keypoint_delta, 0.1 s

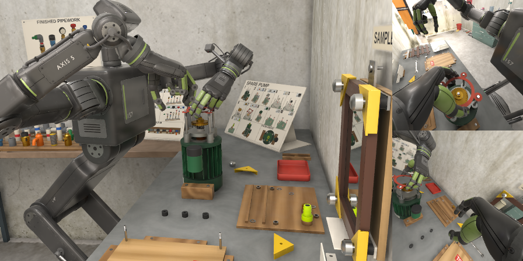R -60 143 826, 10 97 23, 96 -15 23, 43, tips 15 18 124, 24 75 125, 6 76 126, -10 40 66, -22 40 60. L 1 221 1114, -48 85 21, 34 -3 94, 77, tips 15 -1 124, 24 -98 125, 6 -89 125, -10 -43 56, -22 -42 51. Base. Camera 487, -1 25 97, 100 5 0

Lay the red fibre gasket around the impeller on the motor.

R499500500505499500497501498t500500500i500500500r500500500l500500500 L488495505523514494526513482t500502500i499496500m500497500r500500501l501501501 B500500500
